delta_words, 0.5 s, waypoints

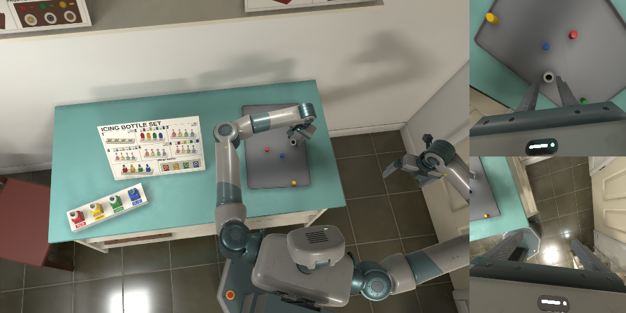R 673 1340 438, 0 100 0, 96 0 -27, 128. L 319 1597 716, 0 100 0, -81 0 59, 45. Base. Camera 1659, 2 93 36, 100 -2 0

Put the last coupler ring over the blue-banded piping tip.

R right 0 tipaway 0 L left 4 down 43 B500500500
